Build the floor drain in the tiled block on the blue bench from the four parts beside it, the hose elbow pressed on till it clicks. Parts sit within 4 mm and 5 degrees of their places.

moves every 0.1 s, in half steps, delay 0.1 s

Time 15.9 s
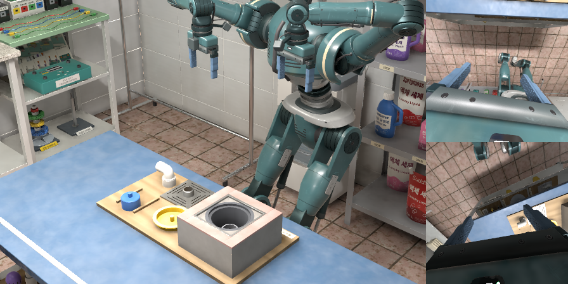C528 R487695730500600499557499418110e468652802 L555685677500600499443501582110e630634669

hold
B501501501
B504505504
B508510508
B512516512
B516521516
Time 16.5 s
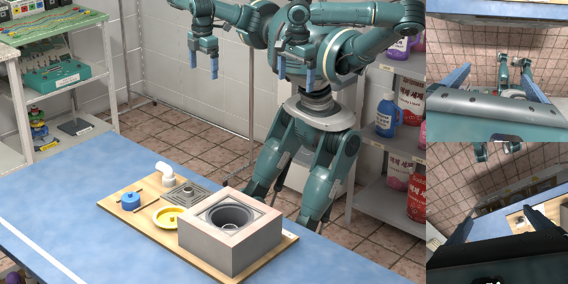C528 R488695725500600499559499419110e467652795 L556685673500600499442501581110e632634666

B519525519
B522529522
B524532525
B526535528
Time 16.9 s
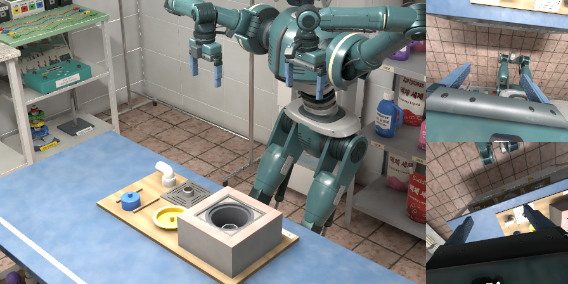C528 R491695706500600499563499423110e466652773 L562685658500600499437501578110e638634654

B527537529
B529539530
B529539530
B529539531
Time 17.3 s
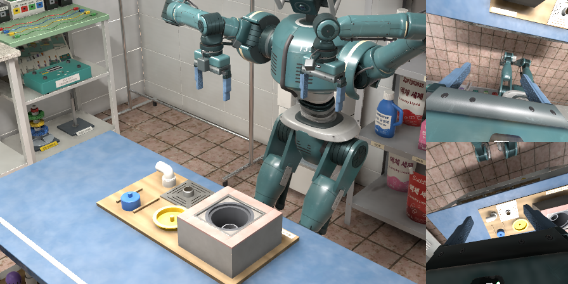C528 R497695679500600499570499428110e466652743 L572685637500600499431501572110e648634640

B528538530
B527537529
B526535526
B524532524
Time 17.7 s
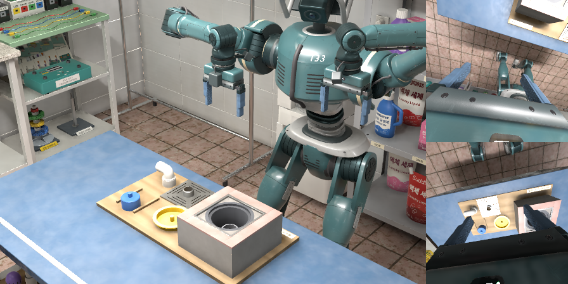C528 R505695652500600499576499435110e469652714 L584685617500600499425501566110e660634627

B521528522
B518524519
B514519515
B511514511
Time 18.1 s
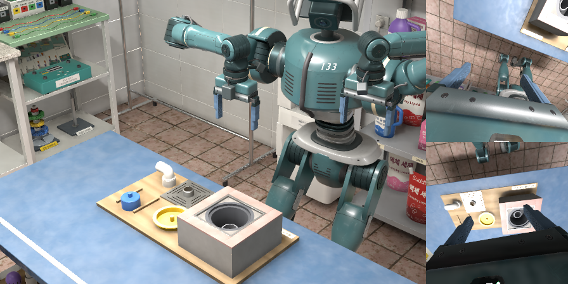C528 R513695634500600499579500439110e473652695 L593685603500600499421501561110e668634618

B507509507
hold
hold
hold
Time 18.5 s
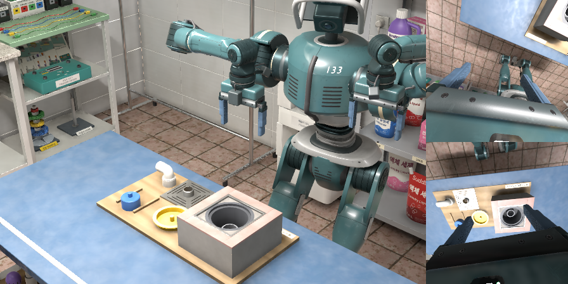C528 R515695628500600499581500441110e474652691 L596685599500600499420501560110e669634617

hold
hold
R490504500500510500460
R476510505500520500460
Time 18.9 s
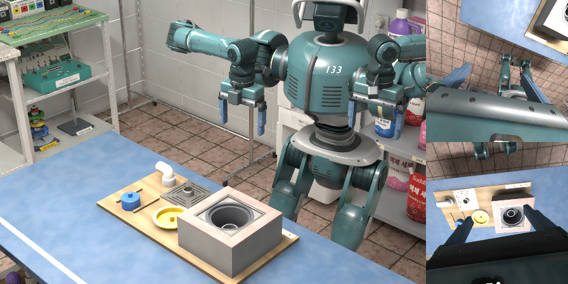C528 R515695629500600499580499440109e473652692 L596685600500600499420501560110e669634617

R458518506500528500460
R443524509500534500460
R431530510500538500460
R425534511500540500460
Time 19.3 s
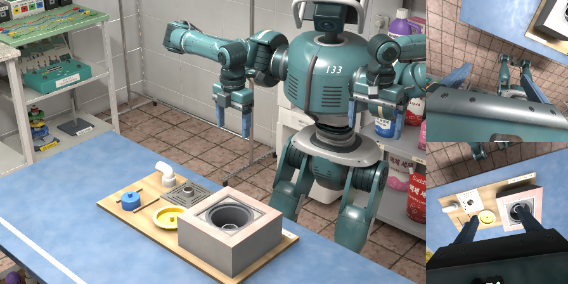C528 R505699630500600499565499424074e469655697 L596685600500600499420501560110e669634617

R421536512500538500466
R421536512500538500500
R423536511500538500500e482516534
R423536511500538500500
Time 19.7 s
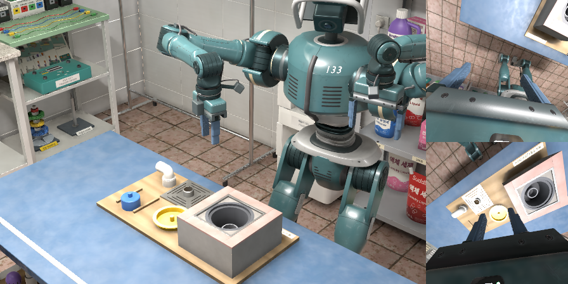C528 R489706633500600499542499409038e464659705 L596685600500600499420501560110e669634617

R423536511500538502500
R423538511500538502500
R425538511500538500500
R425540511500538500500
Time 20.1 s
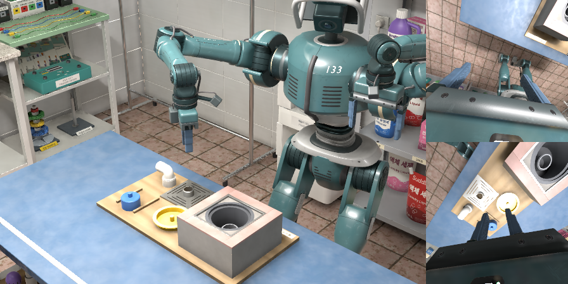C528 R473714635500600499515499401035e461664710 L596685600500600499420501560110e669634617

R425540511500538500500
R427540510500538502500
R427544510500538502500
R427544510500538500500e497514505
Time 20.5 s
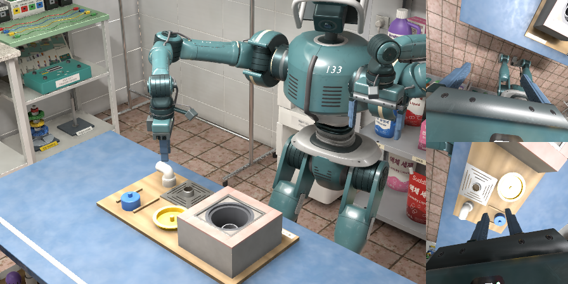C528 R457723637500600500487500401035e460668713 L596685600500600499420501560110e669634617

R427546510500538500500
R431546510500538502500
R434552509500538502500
R436556508500538500500
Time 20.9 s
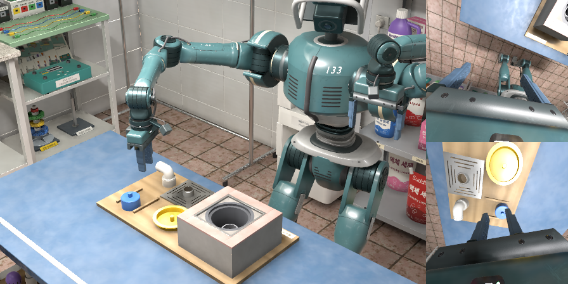C528 R442733640500600500460500408035e459672712 L596685600500600499420501560110e669634617

R447558508500538500500
R462558505500538502500
R480548502500532502500
R492536502498524500500
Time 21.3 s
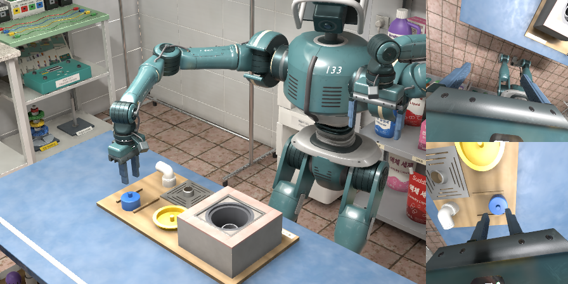C528 R432745641500600501437501423035e459678710 L596685600500600499420501560110e669634617

R498522500498514500500
R500512500
R500504498
hold
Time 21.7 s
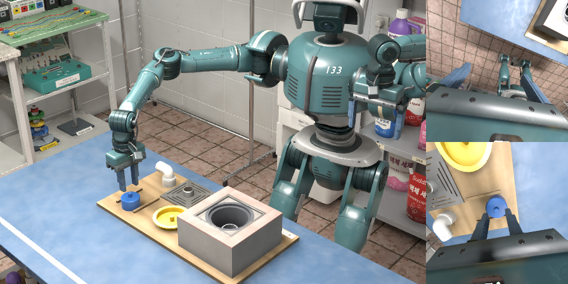C528 R432749641500600500430500428035e459680710 L596685600500600499420501560110e669634617

R500500500
hold
R500502502
R501512504
R499524506
R499532504
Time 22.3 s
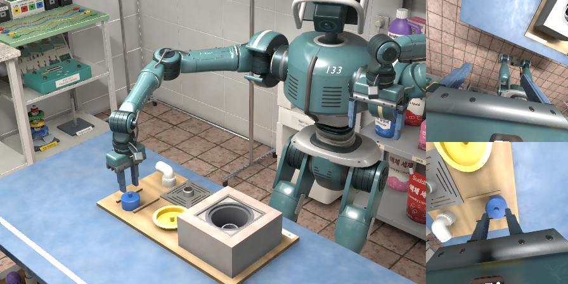C528 R432751642500600500430500428035e459681710 L596685600500600499420501560110e669634617

R498534502500500500464
R500526500
R500514500
hold
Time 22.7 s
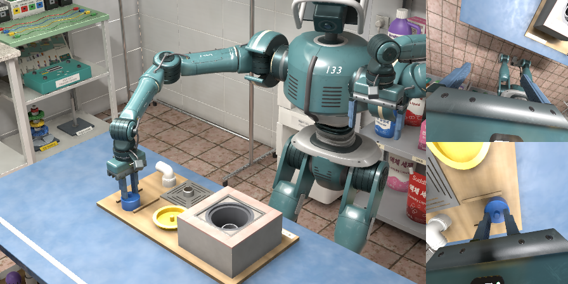C528 R431757642500600500430500428019e459683710 L596685600500600499420501560110e669634617

hold
hold
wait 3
R502484500
R507466495
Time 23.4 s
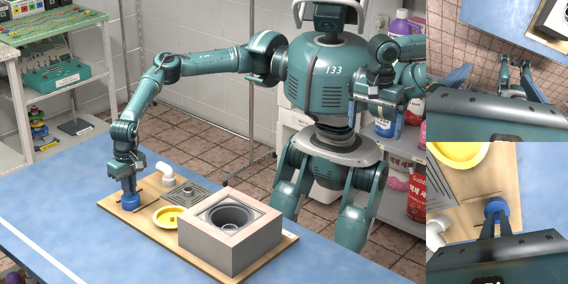C528 R432757642500600500430500428012e459683710 L596685600500600499420501560110e669634617

R531448480
R558442462
R576444450e509466472
R581450445e513466463
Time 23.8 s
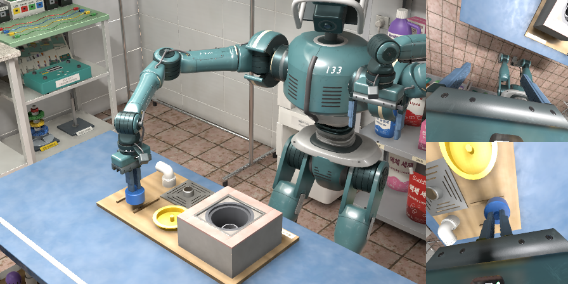C528 R440746637500600499430500428012e460677707 L596685600500600499420501560110e669634617

R583454445
R586458442
R586462442
R586464442
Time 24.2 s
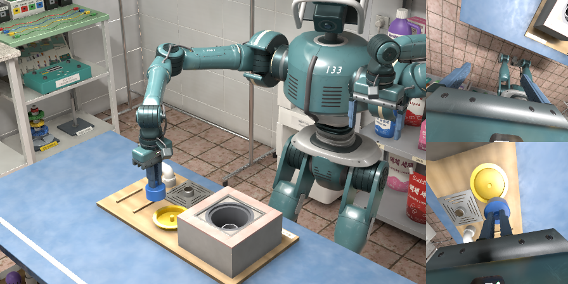C528 R457737625500600500430500428012e464672698 L596685600500600499420501560110e669634617

R588466442
R588468442
R588470440
R588472440
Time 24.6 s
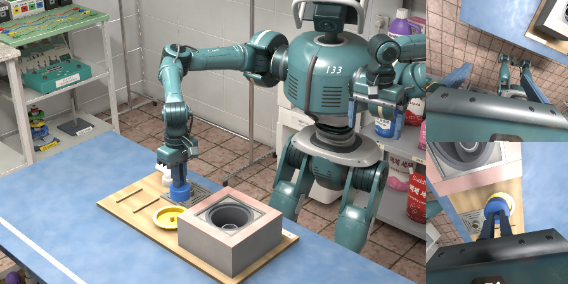C528 R476730613500600500430500428012e471669686 L596685600500600499420501560110e669634617

R590476439
R590480439e559486435
R588490442
R581502445
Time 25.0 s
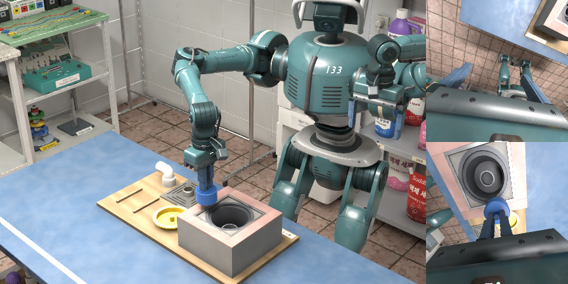C528 R494725600501600500430500428012e482667672 L596685600500600499420501560110e669634617

R556520462
R529532482
R507528495
R502516498
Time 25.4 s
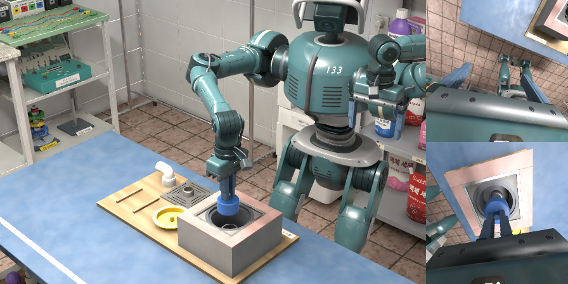C528 R505729593501600500430500428012e488670666 L596685600500600499420501560110e669634617

hold
hold
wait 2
R498498502500500502500
R500506502
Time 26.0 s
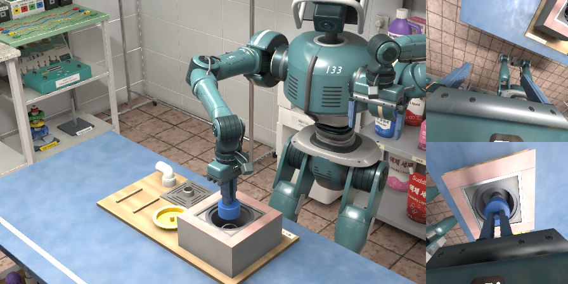C528 R505731593501600500430500428012e488670666 L596685600500600499420501560110e669634617

R500522502
R500540502
R501554504
R501556504
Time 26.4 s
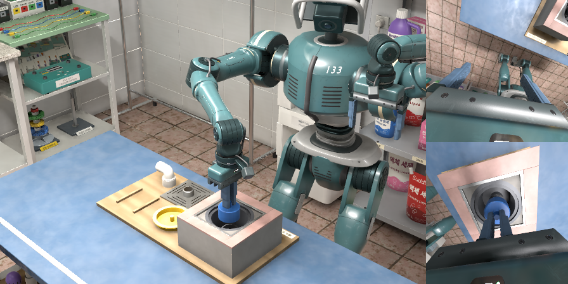C528 R505736593500600500430500428012e488673666 L596685600500600499420501560110e669634617

R500544502
R500534500
R500530498
R500530500
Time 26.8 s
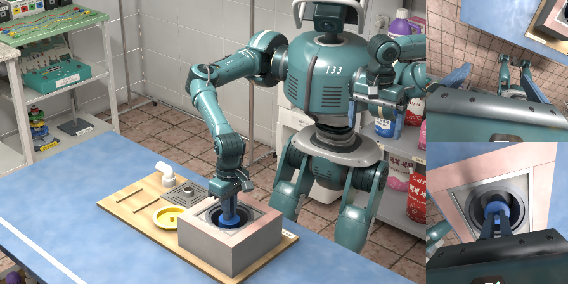C528 R505745594500600500430500428012e488678666 L596685600500600499420501560110e669634617

R500530500
R502524500
R502516500
R500506500
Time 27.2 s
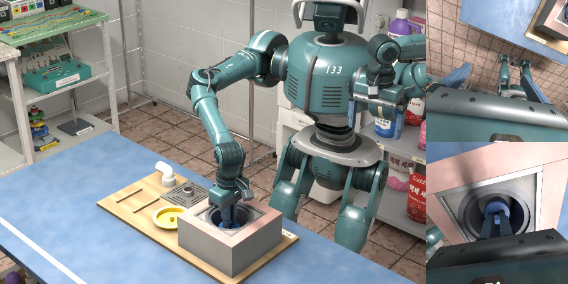C528 R505751594500600500430500428012e488680665 L596685600500600499420501560110e669634617

hold
hold
R500500500500500500516
hold
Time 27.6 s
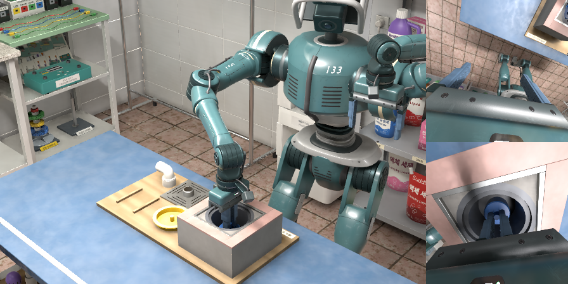C528 R505751594500600500430500428017e488681665 L596685600500600499420501560110e669634617

hold
hold
hold
hold
R500484500
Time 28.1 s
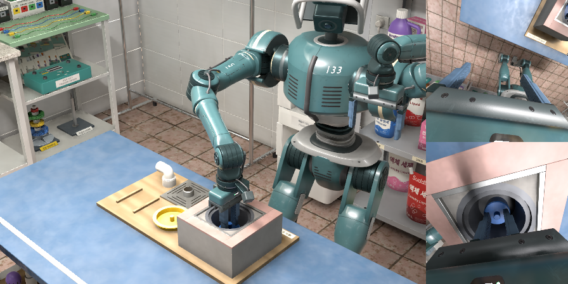C528 R505751594500600500430500428028e488681665 L596685600500600499420501560110e669634617

R498466500
R495440503
R484428511500500500506
R457440529
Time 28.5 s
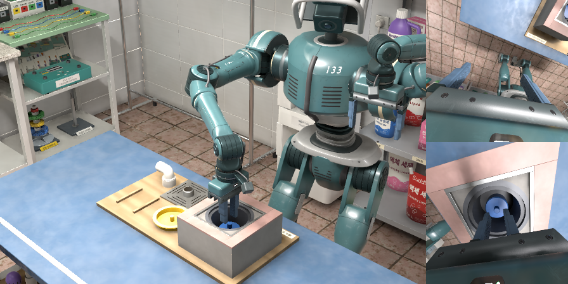C528 R503740595500600500430500428031e486675667 L596685600500600499420501560110e669634617

R432468546
R413488554
R411498556
R413508556e453494560
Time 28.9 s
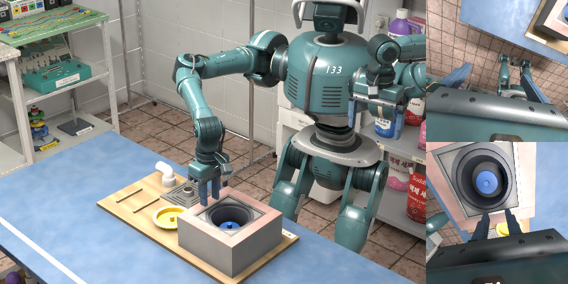C528 R487736605500600500430499428034e475672679 L596685600500600499420501560110e669634617

R415516555
R417528555
R423542552502500498500
R437560541
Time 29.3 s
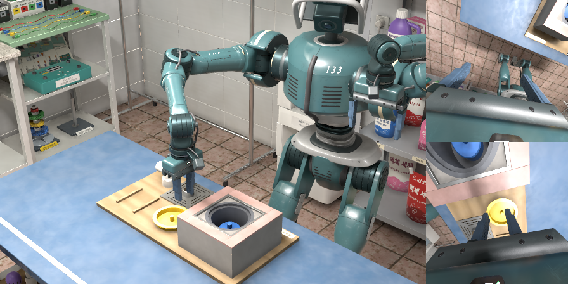C528 R470741616500600500430500428034e467674691 L596685600500600499420501560110e669634617

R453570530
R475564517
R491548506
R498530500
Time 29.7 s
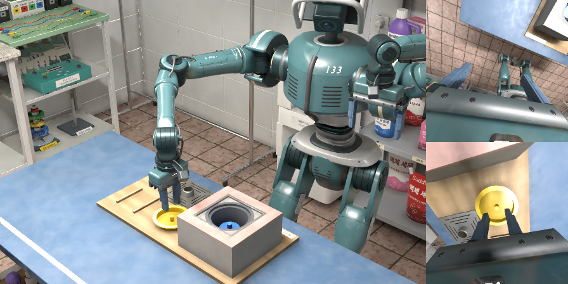C528 R464754621501600500430501428034e465680693 L596685600500600499420501560110e669634617

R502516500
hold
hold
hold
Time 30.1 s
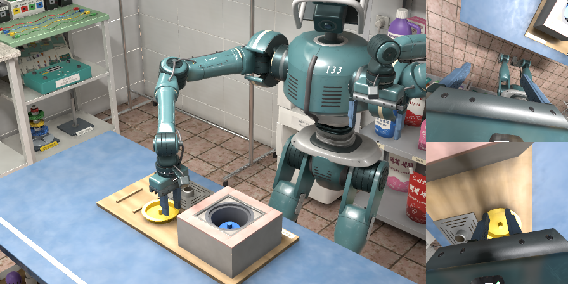C528 R464756621500600500430500428034e465681693 L596685600500600499420501560110e669634617

hold
R492508510
R485518519
R485532517
R493540507500500500466
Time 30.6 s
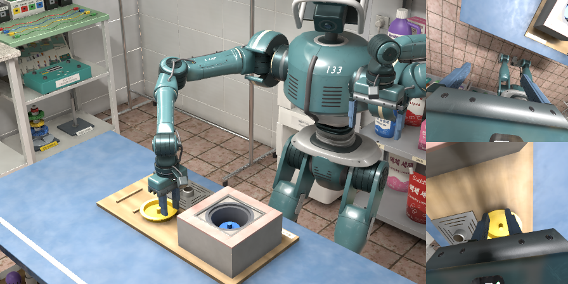C528 R462759623500600500430500428034e464683695 L596685600500600499420501560110e669634617

R498532502
R501522504
R501524504
hold
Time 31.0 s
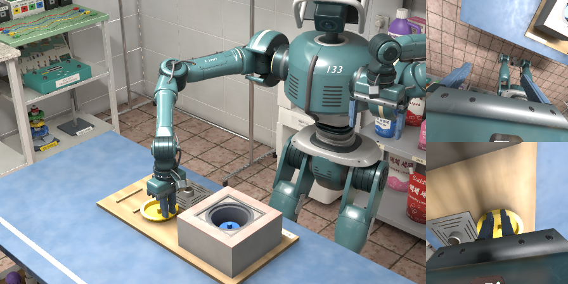C528 R461761623500600499430499428007e464684695 L596685600500600499420501560110e669634617

hold
hold
hold
R499522504502500500535
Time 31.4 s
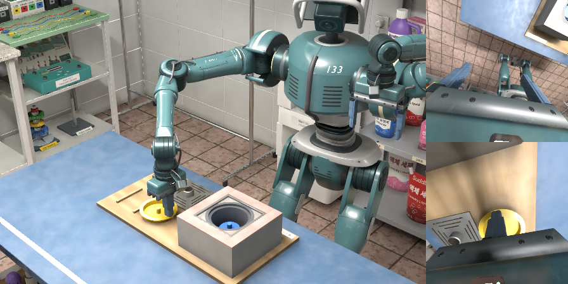C528 R462761623500600499430500428000e464684695 L596685600500600499420501560110e669634617

hold
hold
hold
hold
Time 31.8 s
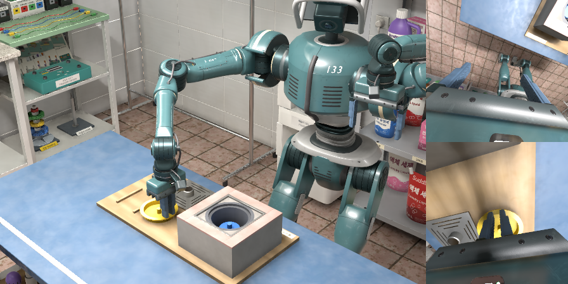C528 R461761623500600499430499428022e464684695 L596685600500600499420501560110e669634617

hold
hold
hold
R502516508
R502504508
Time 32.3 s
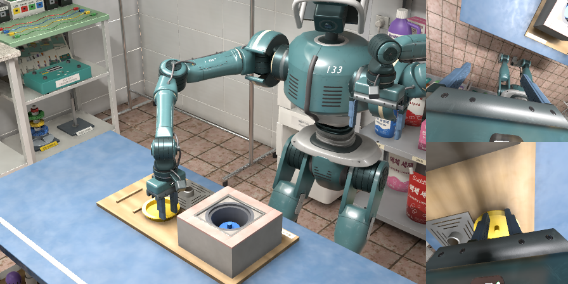C528 R461761623500600499430499428034e464684695 L596685600500600499420501560110e669634617

R501488506
R500472502
R502466500
R502478500
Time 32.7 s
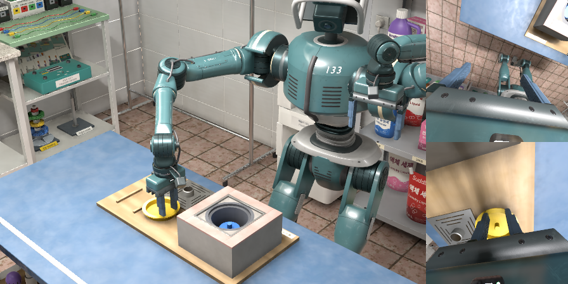C528 R461757624500600500431500428035e464682696 L596685600500600499420501560110e669634617

hold
hold
hold
hold
R492502512
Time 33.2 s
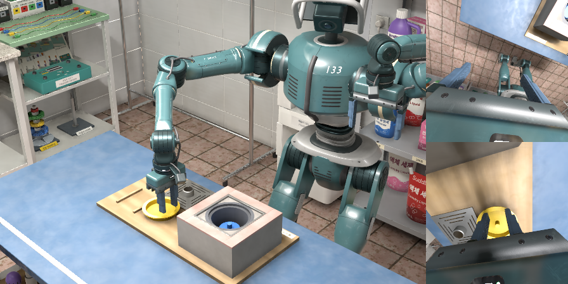C528 R461756623500600500430500428035e464681696 L596685600500600499420501560110e669634617

R483506526
R470514543
R467522549e485500540
R476532535
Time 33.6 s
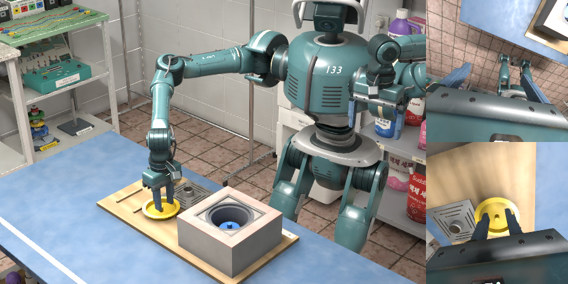C528 R456759631500600500430500428035e461681703 L596685600500600499420501560110e669634617

R491534514500500500465
R498528502
R500514500
hold
